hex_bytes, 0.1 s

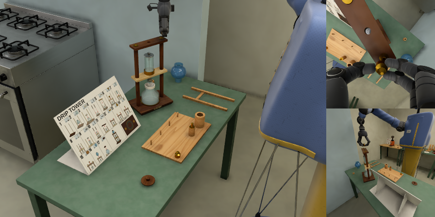R 7 721 1723, 0 100 -1, -2 1 100, 16, tips 0 -21 158, 15 18 160, -15 16 159. Base. Camera 1136, 0 57 82, 100 0 0

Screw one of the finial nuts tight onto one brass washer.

80180D8098007FC7F2FE7800800800800800800800800800800800800
